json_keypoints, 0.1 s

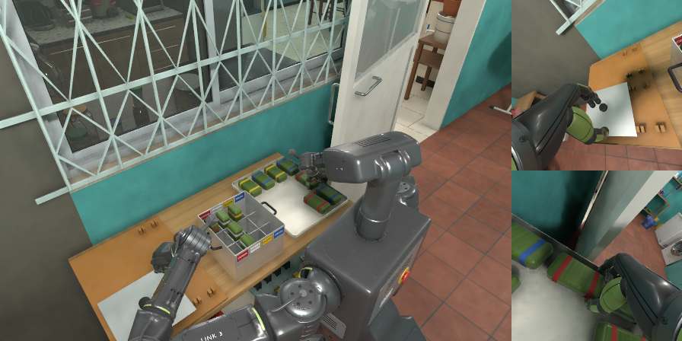R 495 -489 26, 11 -1 -99, -10 -100 0, 32, tips 15 14 124, 15 79 125, 6 44 68, -10 40 60, -21 39 55. L 432 282 218, 1 0 -100, -96 -28 -2, 50, tips 15 -14 124, 24 -79 125, 7 -79 125, -10 -40 66, -22 -39 60. Base. Camera -184 574 1089, 55 -56 -62, -72 -70 -1
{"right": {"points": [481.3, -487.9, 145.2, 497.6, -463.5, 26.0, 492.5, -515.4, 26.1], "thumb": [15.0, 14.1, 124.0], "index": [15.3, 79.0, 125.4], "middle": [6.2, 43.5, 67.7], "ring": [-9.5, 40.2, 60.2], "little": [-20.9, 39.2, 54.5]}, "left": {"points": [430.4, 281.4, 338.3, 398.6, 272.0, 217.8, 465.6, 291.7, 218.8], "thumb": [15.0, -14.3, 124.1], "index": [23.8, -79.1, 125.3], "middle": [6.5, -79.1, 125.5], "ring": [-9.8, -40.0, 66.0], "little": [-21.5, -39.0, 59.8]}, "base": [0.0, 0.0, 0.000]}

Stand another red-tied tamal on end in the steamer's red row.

{"right": {"points": [481.6, -487.2, 148.9, 497.1, -470.3, 29.7, 493.5, -507.5, 29.8], "thumb": [15.2, 23.2, 123.2], "index": [16.0, 70.6, 124.6], "middle": [6.2, 43.5, 64.7], "ring": [-9.5, 41.2, 57.3], "little": [-20.9, 40.2, 52.5]}, "left": {"points": [430.3, 281.4, 338.3, 398.8, 271.9, 217.8, 465.5, 291.6, 218.9], "thumb": [15.1, -14.1, 123.9], "index": [23.8, -79.3, 125.4], "middle": [6.5, -79.2, 125.4], "ring": [-9.8, -39.9, 65.9], "little": [-20.8, -39.0, 59.2]}, "base": [0.0, 0.1, 0.000]}
